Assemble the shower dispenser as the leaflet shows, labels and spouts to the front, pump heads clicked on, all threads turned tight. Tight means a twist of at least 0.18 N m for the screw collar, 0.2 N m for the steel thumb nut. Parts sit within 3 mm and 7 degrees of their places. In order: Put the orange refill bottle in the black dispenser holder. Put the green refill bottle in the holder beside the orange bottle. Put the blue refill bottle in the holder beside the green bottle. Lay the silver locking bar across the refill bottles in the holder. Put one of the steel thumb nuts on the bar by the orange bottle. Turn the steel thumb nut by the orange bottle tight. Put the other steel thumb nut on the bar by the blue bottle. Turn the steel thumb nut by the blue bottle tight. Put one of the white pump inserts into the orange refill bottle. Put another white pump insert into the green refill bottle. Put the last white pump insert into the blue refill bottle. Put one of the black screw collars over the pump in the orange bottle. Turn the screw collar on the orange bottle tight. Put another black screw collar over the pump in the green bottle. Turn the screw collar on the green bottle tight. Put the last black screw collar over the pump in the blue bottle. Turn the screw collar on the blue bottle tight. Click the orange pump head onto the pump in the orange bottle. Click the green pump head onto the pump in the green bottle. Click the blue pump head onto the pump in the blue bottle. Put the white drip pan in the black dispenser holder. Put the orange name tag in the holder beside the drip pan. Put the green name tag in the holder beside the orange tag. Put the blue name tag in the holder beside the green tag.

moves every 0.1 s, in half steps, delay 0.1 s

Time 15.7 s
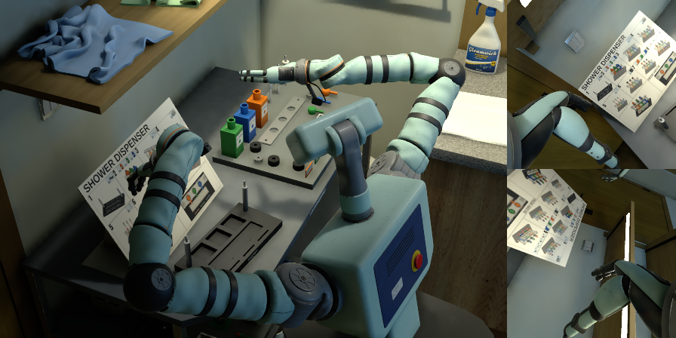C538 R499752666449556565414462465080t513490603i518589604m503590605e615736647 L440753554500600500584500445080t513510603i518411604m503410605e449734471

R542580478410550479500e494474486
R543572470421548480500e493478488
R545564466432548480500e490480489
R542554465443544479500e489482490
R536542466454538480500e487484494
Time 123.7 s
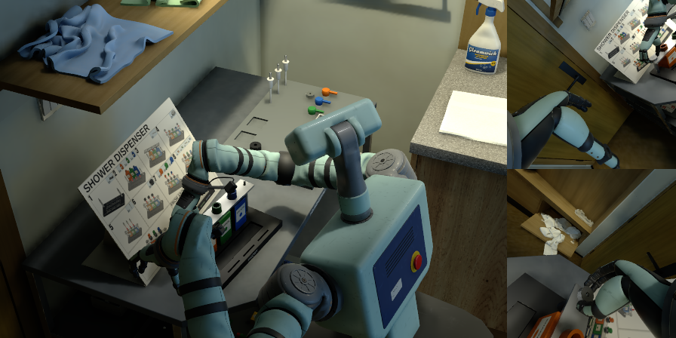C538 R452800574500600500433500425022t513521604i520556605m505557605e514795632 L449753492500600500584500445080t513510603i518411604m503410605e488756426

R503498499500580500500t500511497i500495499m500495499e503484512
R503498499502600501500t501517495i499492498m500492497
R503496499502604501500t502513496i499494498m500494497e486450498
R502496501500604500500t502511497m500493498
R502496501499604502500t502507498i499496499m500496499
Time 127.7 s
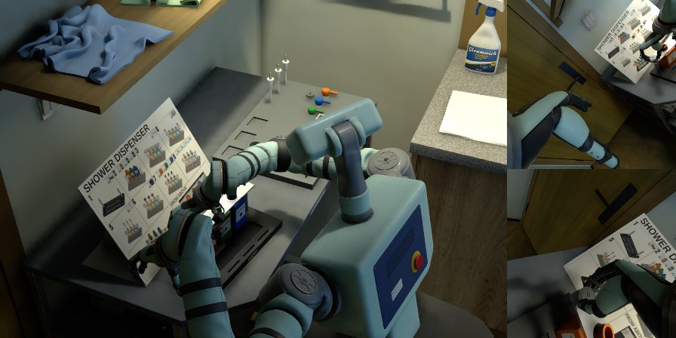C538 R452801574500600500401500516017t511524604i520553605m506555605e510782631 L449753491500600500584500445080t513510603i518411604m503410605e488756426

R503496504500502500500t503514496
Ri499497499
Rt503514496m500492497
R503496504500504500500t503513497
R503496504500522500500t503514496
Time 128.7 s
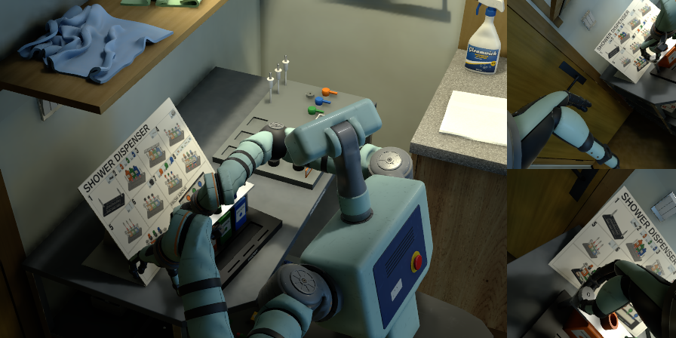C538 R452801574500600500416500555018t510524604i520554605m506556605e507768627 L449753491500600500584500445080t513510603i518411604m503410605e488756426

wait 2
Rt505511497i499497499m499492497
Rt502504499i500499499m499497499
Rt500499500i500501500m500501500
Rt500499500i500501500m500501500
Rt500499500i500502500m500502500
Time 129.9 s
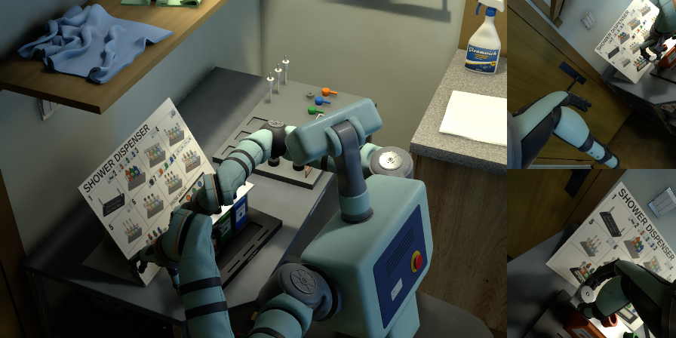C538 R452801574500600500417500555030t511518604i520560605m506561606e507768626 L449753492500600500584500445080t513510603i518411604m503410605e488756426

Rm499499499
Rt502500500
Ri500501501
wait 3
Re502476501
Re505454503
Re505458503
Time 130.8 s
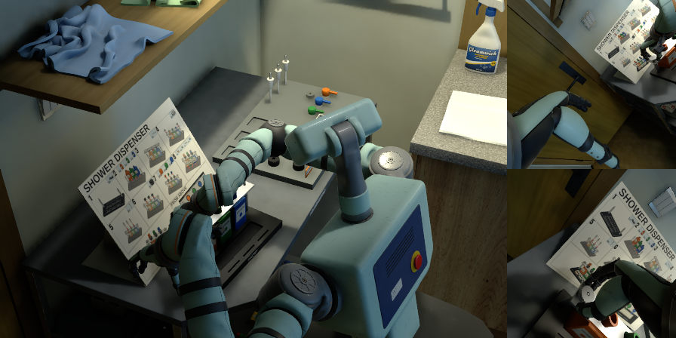C538 R452801574500600500417500555030t513518604i520561606m506560605e507762627 L449753492500600500584500445080t513510603i518411604m503410605e488756425

hold
hold
hold
hold
hold
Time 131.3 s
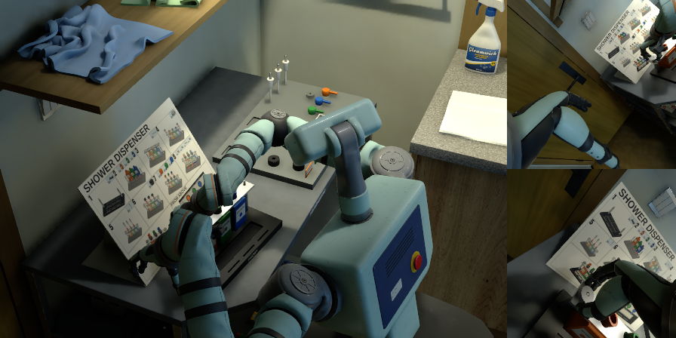C538 R452801574500600500417500555030t513518604i520561606m506560605e508760627 L449753492500600500584500445080t513510603i518411604m503410605e488756426

R504496500500462500500
R504498500500424500500
R505498503498412499500
R503498504499418502500
R502498501499448502500
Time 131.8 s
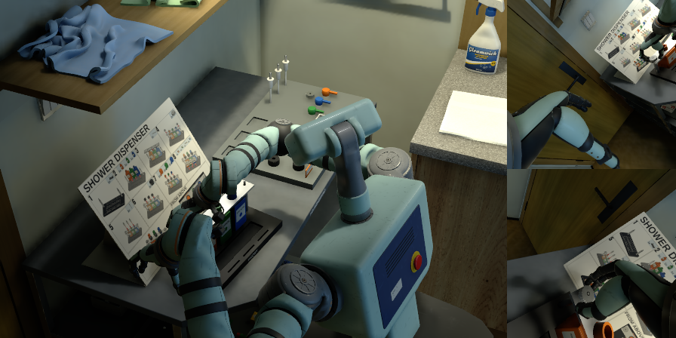C538 R452801574501600500400501498030t513518604i520561606m505560605e512776636 L449752492500600500584500445080t513510603i518411604m503410605e488756426

R502496501499482502500
R503496499
Rt500503500i500495499m500498500
Rt500505500i500493499m500496500
Ri500494500
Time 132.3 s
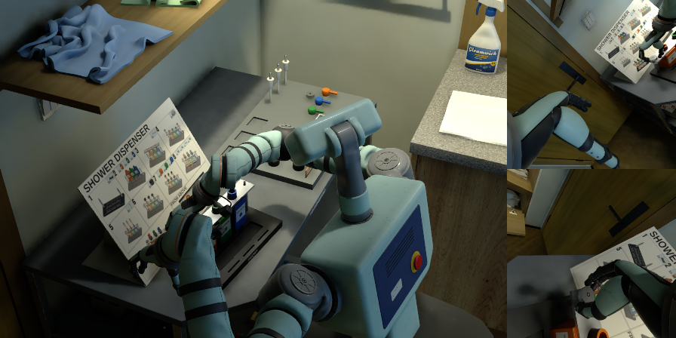C538 R452801574500600500400500490025t513520604i520557605m505559605e513778637 L449753491500600500584500445080t513510603i518411604m503410605e488756426

Rt500504500i500496500m500496500
Rt500504500i499501500m500496500
Rt501512497i499494498m500495498
Rt503523492i498487496m499490496
Rt503524490m499489495
R504496502500504500500t503524491i498486496m499488496
R502496501500524500500t503525490i497485495m500488495
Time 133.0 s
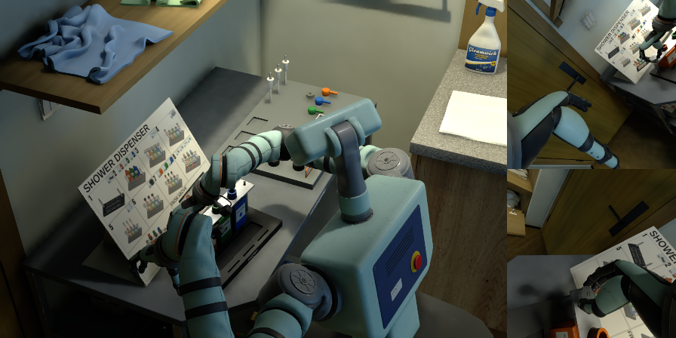C538 R452801574500600500400500491017t512525604i521554605m505556605e513778637 L449753492500600500584500445080t513510603i518411604m503410605e488756426

R502496501500546500500t504527488i497484494m500486494
R502496501500558500500t505529487i497484494m500486494
R502496501500558500500
R502496501500558500500t509524490i497487495m500488495e482450464
R504496502500554500500t511525490
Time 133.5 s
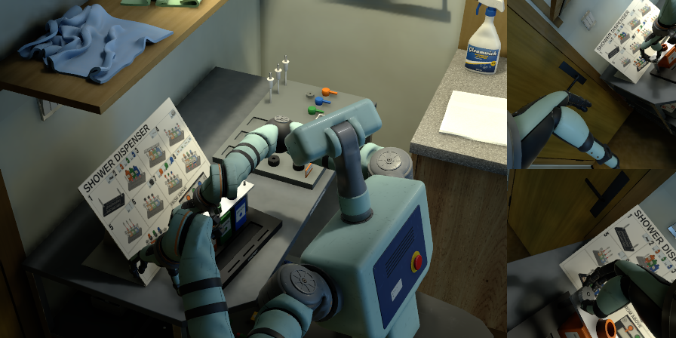C538 R452801574500600500406500535015t506526603i522552605m505556605e509765630 L449753491500600500584500445080t513510603i518411604m503410605e488756426

R504496502502534501500t513523491i496490496m499488495
Rt513521493i496490497m498489496
Rt514520493i497491497
Rt515520493m499490496
R504496502t511515496i498492498m500492497
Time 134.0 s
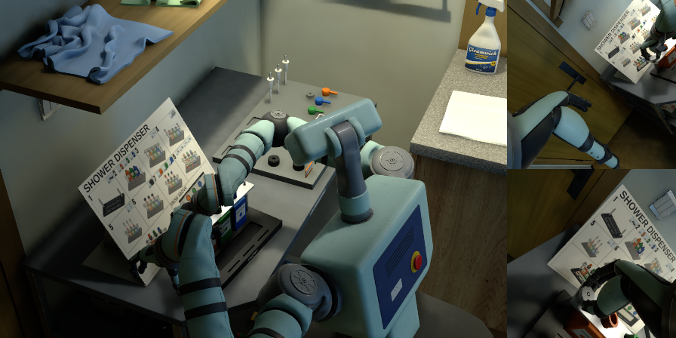C538 R452801574500600500415500553016t506525604i521553605m505556605e508760627 L449753492500600500584500445080t513510603i518411604m503410605e488756426

Rt503505499i499497499m500497499
Rt498500500i499500500m500501500
Rt499499500i500501500m500501500
Rt500499500i500502500m500502500
Rt500498500i500502500m500502500
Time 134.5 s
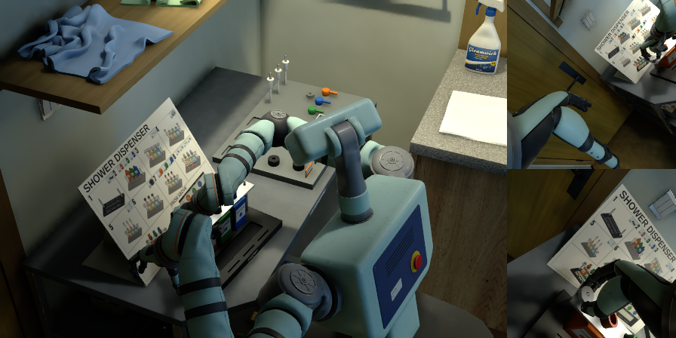C538 R452801574500600500416500554021t505523604i521555606m505558605e508760627 L449753492500600500584500445080t513510603i518411604m503410605e488756426

Rt502494500i499505500m500505500
Rt504495500i499506499
Rt505497500i499504500m500502500
Rt505499500m500499500
hold
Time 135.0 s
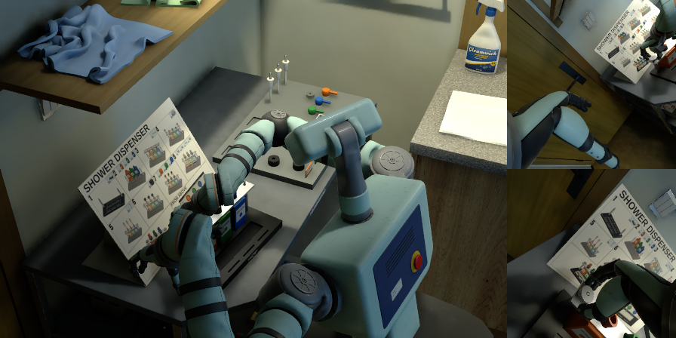C538 R452801574500600500416500554031t510518604i520561605m505562605e508760627 L449753492500600500584500445080t513510603i518411604m503410605e488756426

hold
R504498500498464499500
R504498500498426499500
R503498504500414500500
R503496504499420502500e525580532
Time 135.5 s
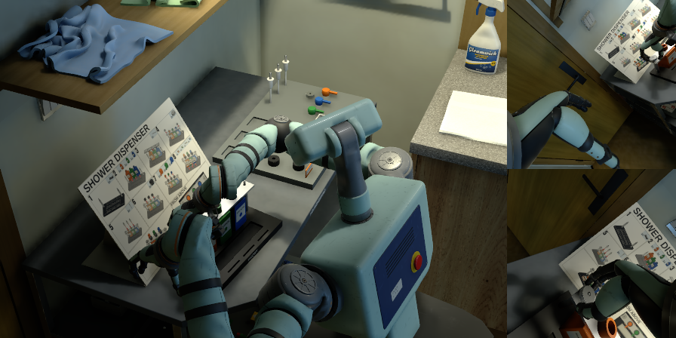C538 R452801574501600500401501513030t512518604i520561606m505560605e511773635 L449753492500600500584500445080t513510603i518411604m503410605e488756426

R504496502499450502500
hold
hold
R503498499500500500500t501502500i500497500m500498500
Rt501508500i500494500m500495500
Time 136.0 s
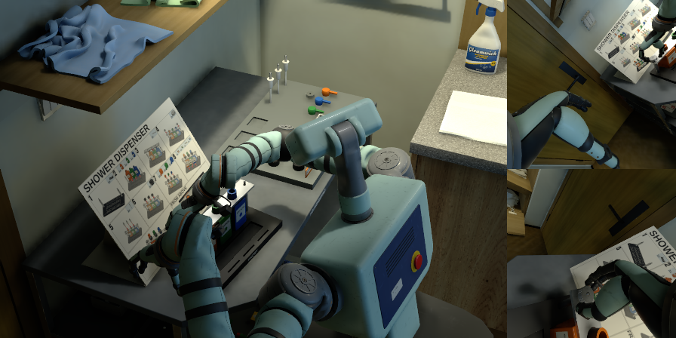C538 R452801574500600500400500491029t512518604i520561606m505560605e513779637 L449753491500600500584500445080t513510603i518411604m503410605e488756425

Rt500509500
Rt500503500i500494500m500495500
Rt500499500i500498500m500499500
Rt501512496i499493497m500493497
Rt503526490i498487495m500487494
Rt504533484i497483493m499483492
R504496502499504502500t504532485
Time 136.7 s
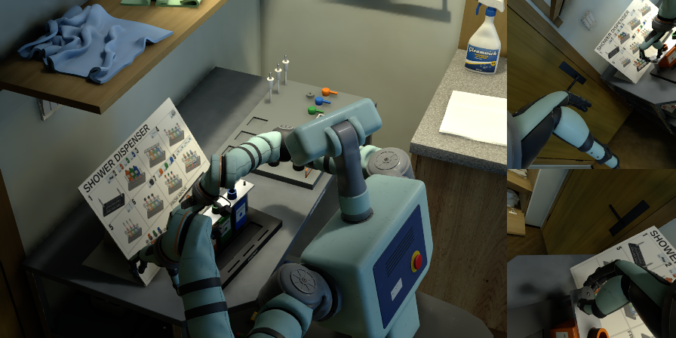C538 R452801574501600500400501491018t513524604i520554605m505556605e513779637 L449753492500600500584500445080t513510603i518411604m503410605e488756425

R502496501500524500500m499483492
R502496501500546500500
R502496501500556500500
R501496503500558500500t507530486i498485495m500484493
R503496504502558501500t510528487i498486495
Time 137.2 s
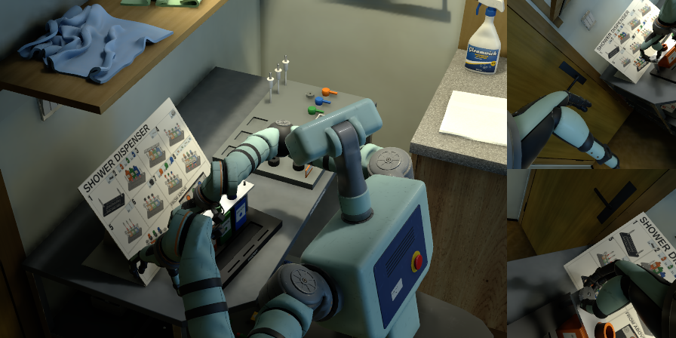C538 R452801573501600500403501525016t507526603i520553604m505556605e510769632 L449753491500600500584500445080t513510603i518411604m503410605e488756425

R504496506502556501500t512527488i498488496m500485493
R504496506500536500500t513525490i497490497m500485494
Rt514524491m500486495
Rt514522491i496490496m499488495
Rt514521492
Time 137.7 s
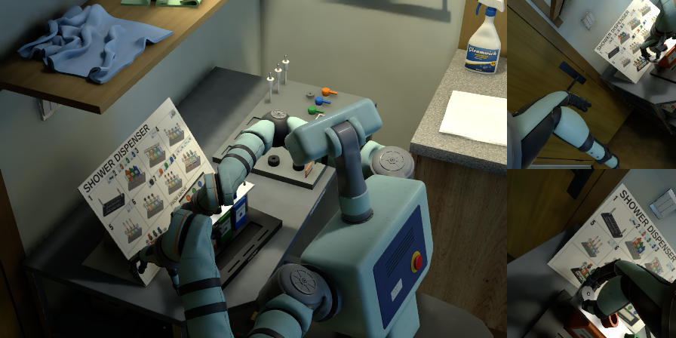C538 R452801574500600500416500554016t507526603i521553605m506555605e508761628 L449753492500600500584500445080t513510603i518411604m503410605e488755426

R503496499500504500500t513519493i497490496m499490496
R503496499500518500500t514520493e493488483
R503496499500532500500t514521492
R503496499502524501500t515522492i498489497
Rt515523491i497488496m499489496
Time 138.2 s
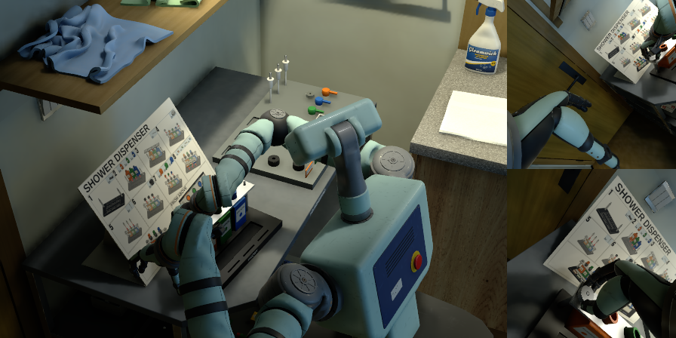C538 R452801574500600500424500565017t507525603i520554605m505555605e507756624 L449753492500600500584500445080t513510603i518411604m503410605e488756426

hold
Rt516523491m499489495
R503496499500504500500
R503496499500520500500
R501496498500532500500
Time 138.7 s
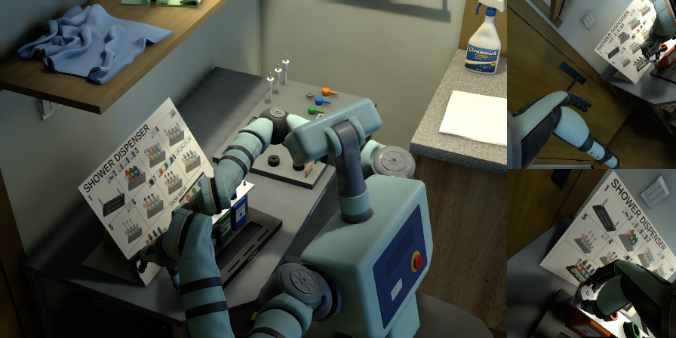C538 R452801574500600500427500568016t508525603i520554605m504555605e507754622 L449753492500600500584500445080t513510603i518411604m503410605e488756426

R502496496500524500500
Rt517524490i497486495m500491496
R501496498
hold
Rt512518494i498489497m500493498
Rt505506499i499496499m500498499
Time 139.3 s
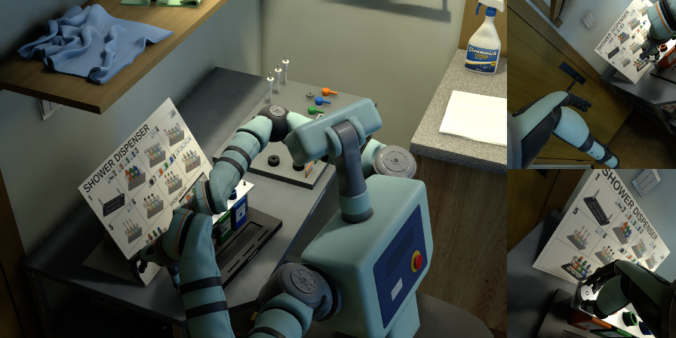C538 R452801574500600500436500577016t507525603i520555605m504554604e506751620 L449752492500600500584500445080t513510603i518411604m503410605e488756426

Rt500499500i500501500m500501500
Rt501499500m500502500
Rt502498500i500502500m500502500
Rt502498500i500502500m500502500
Rt503495500i500505500m500504500
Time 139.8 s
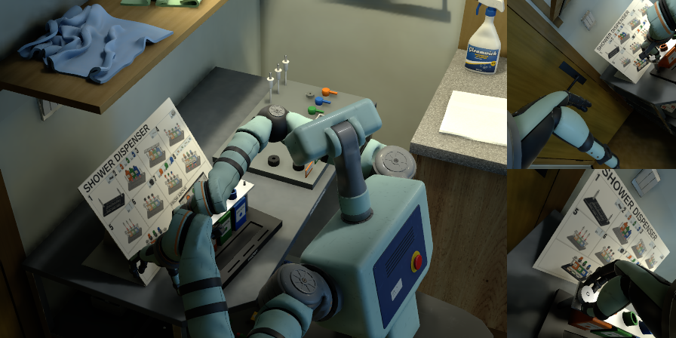C538 R452801574500600500436500577022t506522603i520557606m504557605e506751619 L449753491500600500584500445080t513510603i518411604m503410605e488756426

Rt505495501m501505500
Ri500502500
Rt503499501m501500501
Rt502500501
Rt502500500m501499500
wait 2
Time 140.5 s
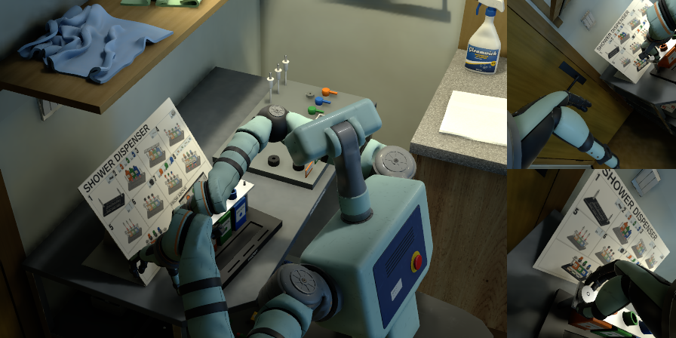C538 R452801574500600500436500577030t512518604i520560606m505561605e506751619 L449753492500600500584500445080t513510603i518411604m503410605e488756426

R504498500500464500500e504546533
R504498500498428499500
R505498504498416499500
R505498504499416502500
R504496502499414502500
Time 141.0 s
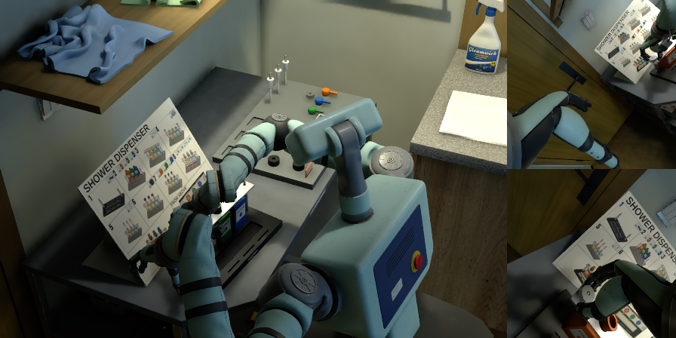C538 R452801574501600500404501529030t513518604i520560606m506561605e510769632 L449753492500600500584500445080t513510603i518411604m503410605e488756425

R502496501499420502500e523582531
R502498501499450502500
hold
hold
Rt500502500i500496500m500497500
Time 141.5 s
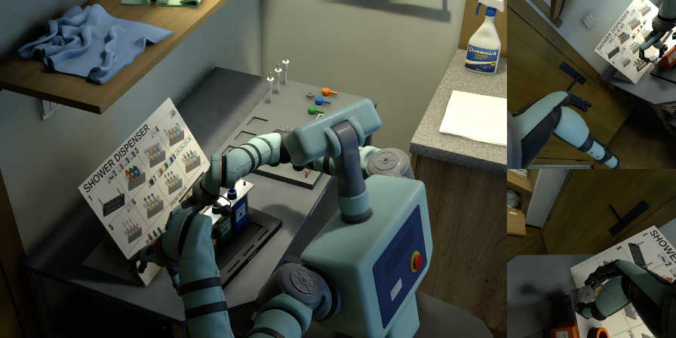C538 R452801574500600500400500491030t513518604i520560606m506561605e513780637 L449753492500600500584500445080t513510603i518411604m503410605e488756426

R504496502t500508500i500494500m500495500
Rt500507500i499494500
Rt500504500i499494500m500495500
Rt500499500i499498500m500499500
Rt501512496i499492497m499494497
Rt503526490i498486495m499488495
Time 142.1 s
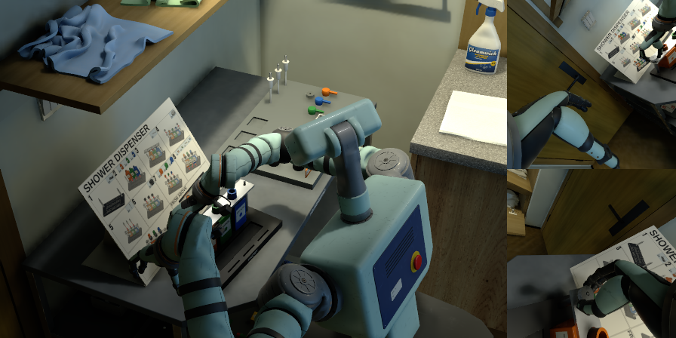C538 R452801574500600500400500491018t513524604i520554605m505555605e513780637 L449753491500600500584500445080t513510603i518411604m503410605e488756426

Rt504533485i498483493m499485493
R504496502502504501500i497483493m500485493
R502496501502524501500t503532485i497482493m500484493
R502496501500546500500t503531485
R502496501500556500500t504529486i497484494m498485493
R504496502500558500500t505527488i497487495m498485494
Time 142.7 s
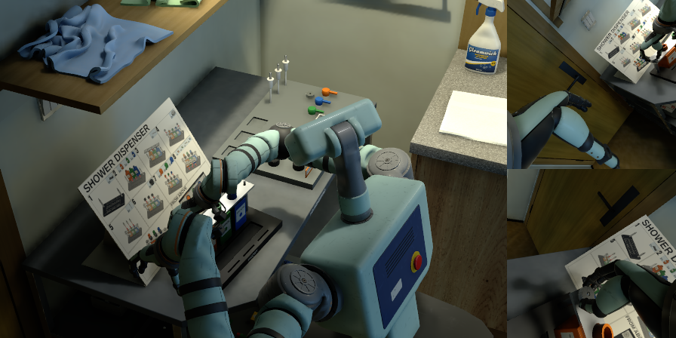C538 R452801574501600500402501520016t509525604i521552605m507556605e511773634 L449753491500600500584500445080t513510603i518411604m503410605e488756426

R503496504500558500500t508524490i497489496m498486494
R503496504500554500500t510522492i497490497
R505496504502534501500t512521493m499487495e490470475
R504496506502514501500t513519493i497491497
Rt514518494i497492497m499488495
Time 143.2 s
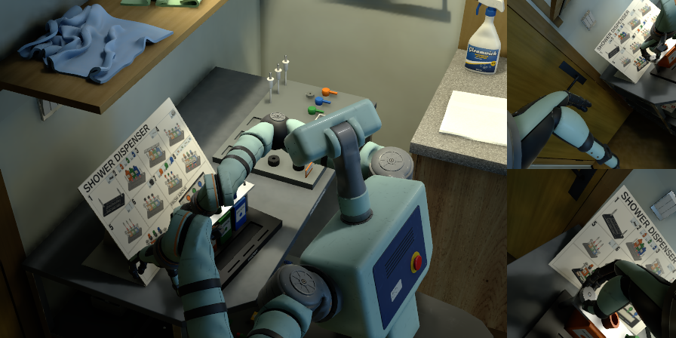C538 R452801573500600500415500553015t505526603i521551605m505557605e508762627 L449753491500600500584500445080t513510603i518411604m503410605e488756426

R505496507t514517494i497493497
R505496507500504500500t515516495m499489496
R504496506500518500500
R505496504500532500500t514519493i496491497m500488495
R505496504500524500500
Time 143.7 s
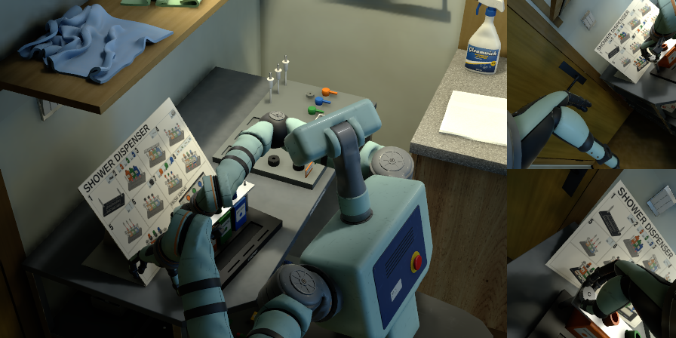C538 R452801573500600500422500563016t509525604i522552605m505557605e507758625 L449753491500600500584500445080t513510603i518411604m503410605e488756426

R504496506500510500500t513521492i496490496m500486494
Rt503520492i497489496m500483493
Rt495516493m500486495
Rt496512495i498492497
Rt495505498i499497499m500492497
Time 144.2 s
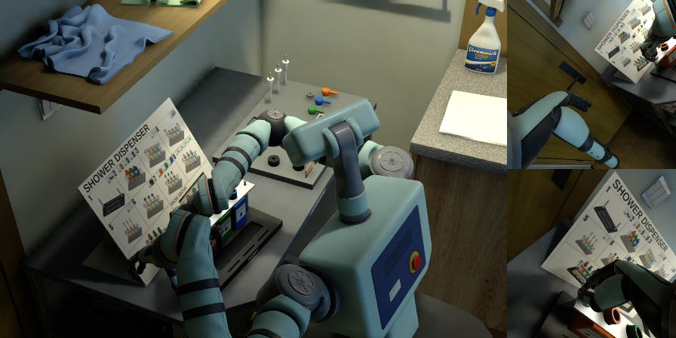C538 R451801573500600500425500566003t523536601i520548604m505555605e507757624 L449753491500600500584500445080t513510603i518411604m503410605e488755426

Rt493492502i500507500m500500499
Rt492482503i501513501m500506500
Rt491481503i501513501m500506500
Rt490483502i500509501m500505500
Rt494493500i499503500
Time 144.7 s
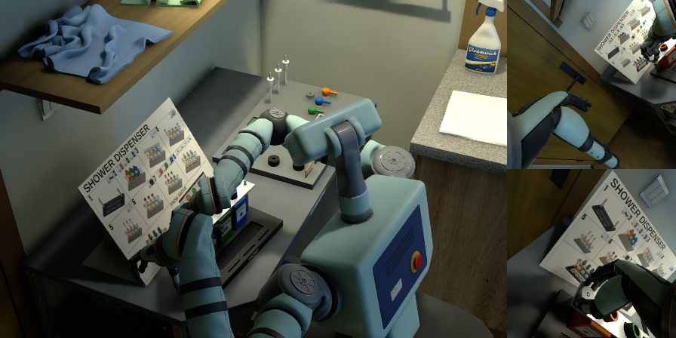C538 R452801574500600500425500566032t514517604i521562605m505561605e507757624 L450752492500600500584500445080t513510603i518411604m503410605e488756426

Rt498499500
Rt500502500
Rm500499500
hold
Rt500501500
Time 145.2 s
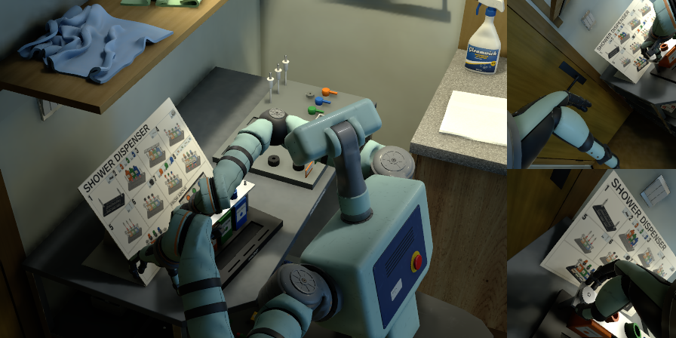C538 R452801574500600500425500566033t512516604i520562605m505562605e507757624 L449753491500600500584500445080t513510603i518411604m503410605e488756426

hold
R504496500
R504486500
R503478499
R503476499
R504478502
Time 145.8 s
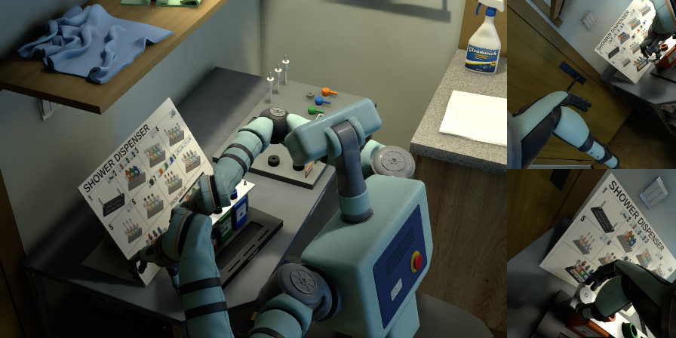C538 R452798574500600500425500566032t512517604i520562605m505561605e507754623 L449753492500600500584500445080t513510603i518411604m503410605e488756426

R504486502
hold
hold
hold
Rt500497501i500504501m500497499
Rt500489502i498513502m499486490
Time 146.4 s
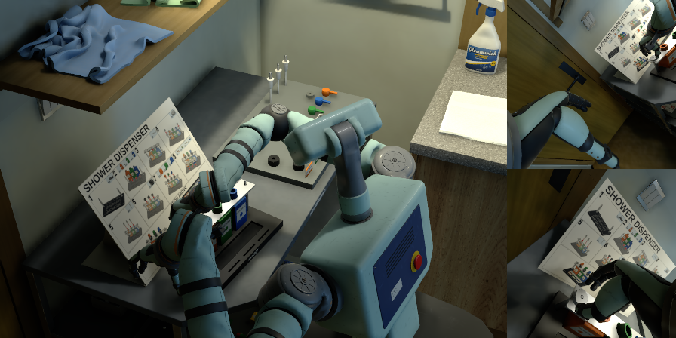C538 R452796574500600500425500566032t512517604i520562605m505561605e507753624 L449753492500600500584500445080t513510603i518411604m503410605e488756426

Rt500480501i496519501m499476473
Rt500478498i494520498m500480465
Rt501484497i495514497m501491470
hold
Rt500496499
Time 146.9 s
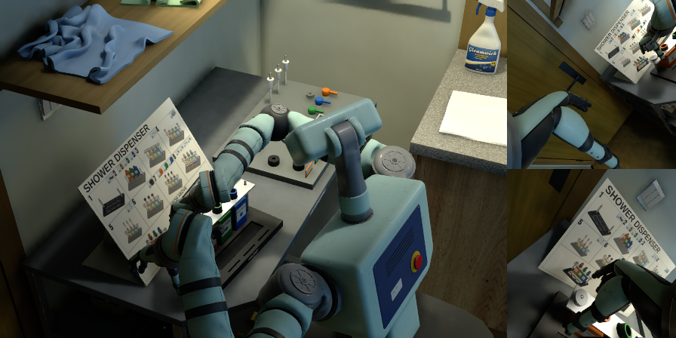C538 R452796574500600500425500566057t513492604i514587605m505537566e507753623 L449753492500600500584500445080t513510603i518411604m503410605e488756426

Rm500500498
Rt500507501i500498501
R503498499503494499500t500511501i500492501
R503498499506488496500t500512501i500489501
R503496499507480495500t500512500i500488500e496522503
R504496500510474494500t500511500i500488500
